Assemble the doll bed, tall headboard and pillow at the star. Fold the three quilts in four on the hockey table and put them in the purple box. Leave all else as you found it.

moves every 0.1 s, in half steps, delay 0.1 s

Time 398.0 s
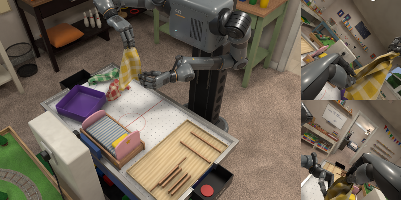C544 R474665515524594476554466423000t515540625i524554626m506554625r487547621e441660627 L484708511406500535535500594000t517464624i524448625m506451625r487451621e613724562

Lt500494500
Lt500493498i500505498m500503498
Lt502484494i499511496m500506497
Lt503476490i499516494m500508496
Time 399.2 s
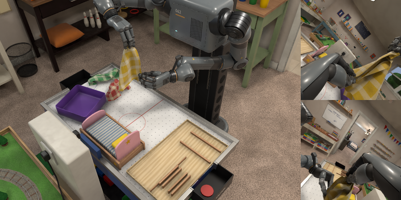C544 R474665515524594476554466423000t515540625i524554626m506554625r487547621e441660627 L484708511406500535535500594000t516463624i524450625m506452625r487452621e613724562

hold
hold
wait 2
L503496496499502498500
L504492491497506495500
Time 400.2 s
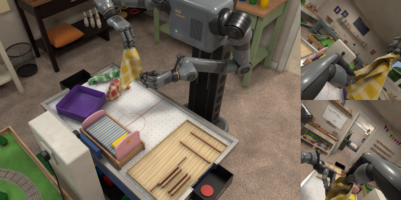C544 R474665515524594476554466423000t515540625i524554626m506554625r487547621e441660627 L486705508409509541541501591000t516462624i524450625m506452625r487452621e616726552

L517474471489514479500
L517474473490514480500e520490391
L515480481492512484500e533472368
L510484486491510487500e543442340
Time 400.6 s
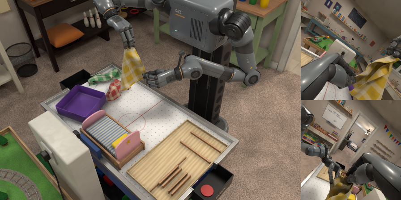C544 R474665515524594476554466423000t515540625i524554626m506554625r487547621e441660627 L490700503416525549550501586000t516462624i524450625m506452625r487453621e620727529

L509486486492508489500e547402318
L509484486494510489500e540360317
L510482484494510488500e525328336
L510480484493510486500e511314370
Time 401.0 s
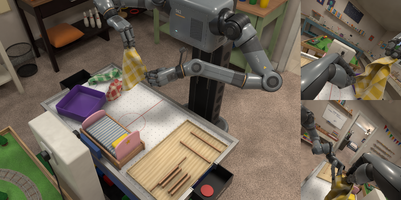C544 R474665515524594476554466423000t515540625i524554626m506554625r487547621e441660627 L492697500422535552556501583000t516462624i524450625m506452625r487453621e630707493

L509480486491510487500e499316408
L509478486491510487500e492328441
L509478486489508488500e487344466
L507478487489508488500e485368485
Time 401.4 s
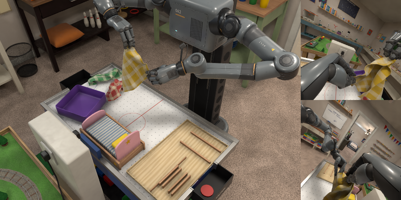C544 R474665515524594476554466423000t515540625i524554626m506554625r487547621e441660627 L494693497430546555562501579000t516462624i524450625m506452625r487453621e630669472

L505480488491508491500e487398498
L505480488494506492500e489418506
L503480489494504492500e490432507
L503480492494504492500e493444508
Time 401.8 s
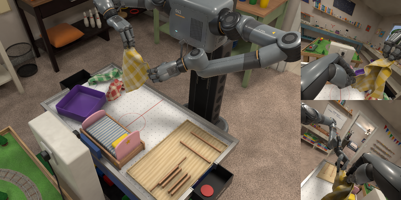C544 R474665515524594476554466423000t515540625i524554626m506554625r487547621e441661627 L495689494436554555566502576000t516462624i524450625m506452625r487453621e628646470

L503480494492506493500e497450511
L503482494492506493500e495452512
L502482495492506493500e495454512
L502480495492506493500e496456513
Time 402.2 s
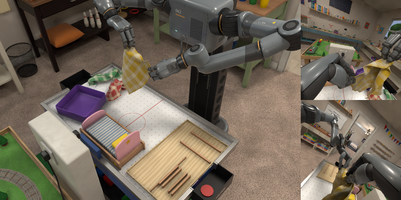C544 R474665515524594476554466423000t515540625i524554626m506554625r487547621e441660627 L496685493441560554568502573000t516462624i524450625m506452625r487453621e627635472

L503482494492506493500e497458515
L501482493492504493500e496464513
L500488496495502496500e496476509
Le497490504
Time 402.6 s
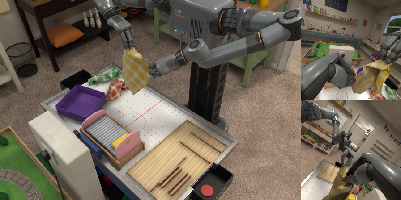C544 R474665515524594476554466423000t515540625i524554626m506554625r487547621e441660627 L497682491446565553571503570000t516462624i524450625m506452625r487453621e626626475

hold
hold
hold
hold
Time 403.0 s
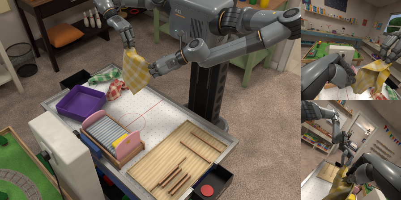C544 R474665515524594476554466423000t515540625i524554626m506554625r487547621e441660627 L497682491446566553571503570000t516462624i524450625m506452625r487453621e626625476

hold
hold
hold
hold
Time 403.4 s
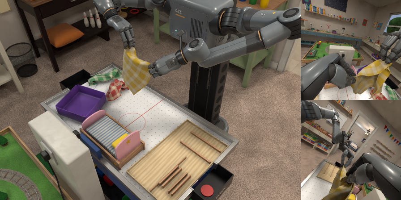C544 R474665515524594476554466423000t515540625i524554626m506554625r487547621e441660627 L497682491446566553571503570000t516462624i524450625m506452625r487453621e626625476

hold
hold
hold
hold
hold
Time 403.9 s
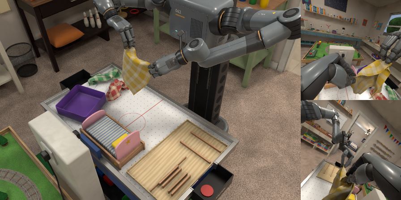C544 R474665515524594476554466423000t515540625i524554626m506554625r487547621e441660627 L497682491446566553571503570000t516462624i524450625m506452625r487453621e626625476

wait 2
Rt504524490i499485494m500494496r500503501
Rt502505497i500503500m500506499r499514502
Rt502485499i501515500m500513499r498527502
Rt502479499i502520499m500517500r498526501
Rt501476499m500516500r499515499
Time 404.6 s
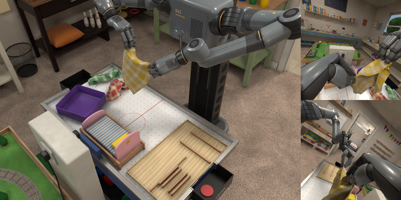C544 R474665515524594476554466423003t516540624i524558626m506560624r486560623e441660627 L497682491446566553571503570000t516462624i524450625m506452625r487453621e626625476

Rt500487500i501510499m500509500r500505498
Rt500495500
hold
Rt500501500
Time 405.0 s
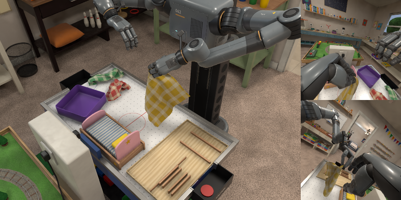C544 R474665515524594476554466423041t517518624i526575625m506575625r485575621e441660627 L497682491446566553571503570000t516462624i524450625m506452625r487453621e626625476

hold
hold
hold
R494502505498504496500 L497498499499502498500
